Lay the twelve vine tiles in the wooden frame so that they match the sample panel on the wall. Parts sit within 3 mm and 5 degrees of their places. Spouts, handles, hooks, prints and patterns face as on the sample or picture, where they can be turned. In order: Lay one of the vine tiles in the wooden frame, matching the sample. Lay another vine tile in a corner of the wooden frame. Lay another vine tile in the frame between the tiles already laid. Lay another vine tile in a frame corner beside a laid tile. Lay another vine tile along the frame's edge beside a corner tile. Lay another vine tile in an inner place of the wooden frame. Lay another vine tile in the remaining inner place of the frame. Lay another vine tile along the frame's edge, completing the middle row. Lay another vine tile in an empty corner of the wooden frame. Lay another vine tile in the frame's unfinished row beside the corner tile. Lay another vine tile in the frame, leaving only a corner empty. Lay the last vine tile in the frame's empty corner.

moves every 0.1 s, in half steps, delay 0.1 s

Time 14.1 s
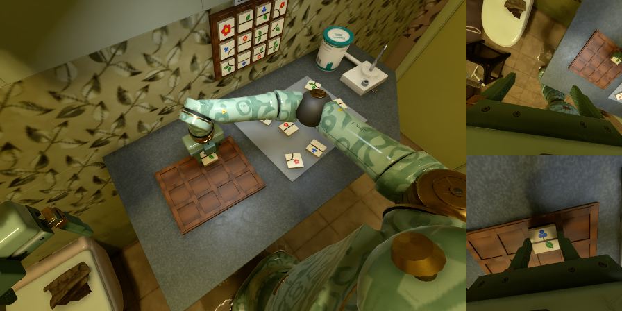C561 R477663337500600501586500551051e550610343 L430594255501600499568500574110e435557185

R502508500
R502504500
hold
R500500498
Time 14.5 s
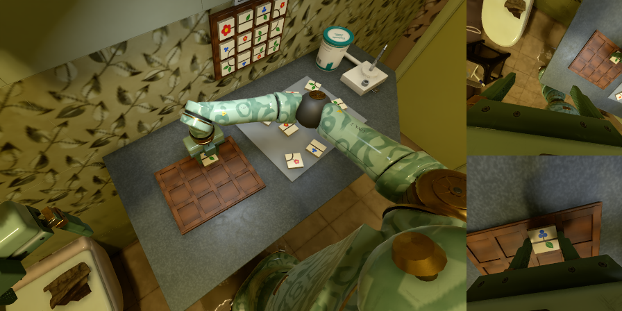C561 R477665337500600501587500550051e550611342 L430594255501600499568500574110e435557185

hold
hold
R502500500500500500503
hold
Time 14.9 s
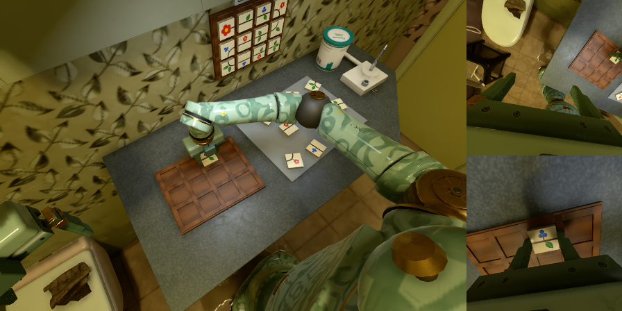C561 R477665337500600501587500550052e550611342 L430594255501600499568500574110e435557185

R502498500
R500490500
R500480500
R504470499
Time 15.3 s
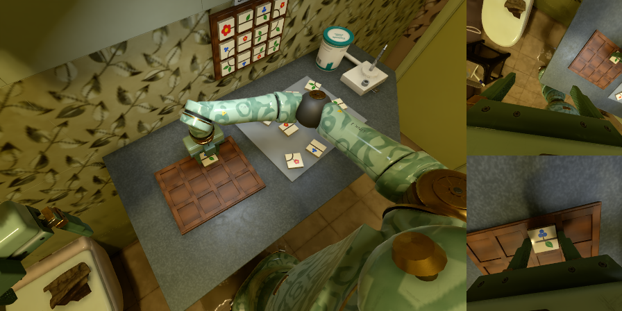C561 R477664337500600501587500550054e550611343 L430594255501600499568500574110e435557185

R508464501500502500500
R523462505500508500500
R542464510500512500512
R563476517500518500500
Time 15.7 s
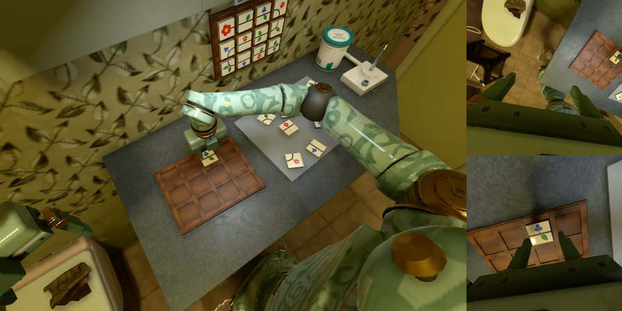C561 R480656338500600501588500547055e552607344 L430594255501600500568500574110e435557185

R580488520498524500500
R596496522498530500500
R607498525500532498500
R613498528500534498500
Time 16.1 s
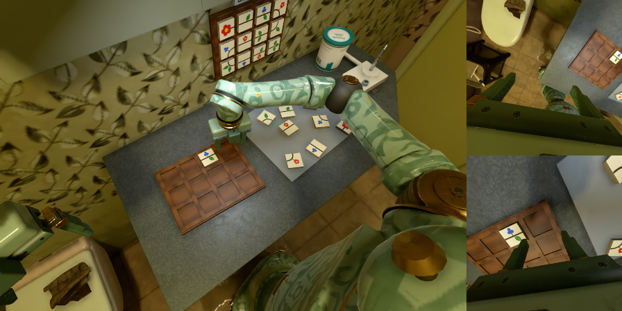C561 R499654343499600501596500529066e568607350 L430594255501600500568500574110e435557185

R613500528500536500500
R616500529500536498500
R618500529498534498500
R617500527498534500500
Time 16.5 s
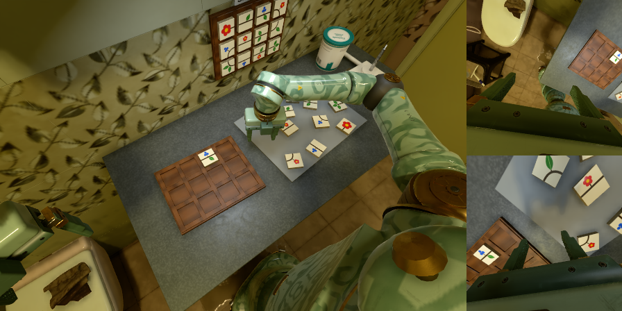C561 R523653349500600501600500503066e593606352 L431594255501600500568500574110e435557185

R618500529500536498500
R616498529500536498500
R616498529500534498500
R615498527500534498500
